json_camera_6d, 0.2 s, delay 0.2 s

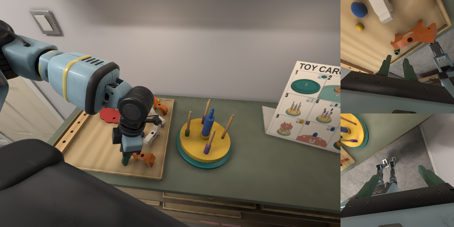R 305 85 98, 0 70 72, 92 28 -27, 110. L -150 133 450, -34 75 57, 37 67 -65, 33. Base. Head 23 46. Camera 494, 0 -70 -72
{"right": {"position": [0.305, 0.085, 0.098], "rotation": [0.390, -0.662, 0.640, 0.921, 0.281, -0.271], "gripper": 0.110}, "left": {"position": [-0.150, 0.133, 0.450], "rotation": [0.863, 0.012, 0.505, 0.370, 0.666, -0.648], "gripper": 0.033}, "base": [0.000, 0.000, 0.000], "head": [0.400, 0.800]}

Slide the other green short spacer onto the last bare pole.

{"right": {"position": [0.305, 0.085, 0.098], "rotation": [0.390, -0.661, 0.642, 0.921, 0.280, -0.271], "gripper": 0.110}, "left": {"position": [-0.157, 0.143, 0.461], "rotation": [0.853, 0.007, 0.522, 0.388, 0.660, -0.644], "gripper": 0.033}, "base": [0.000, 0.000, 0.000], "head": [0.399, 0.801]}
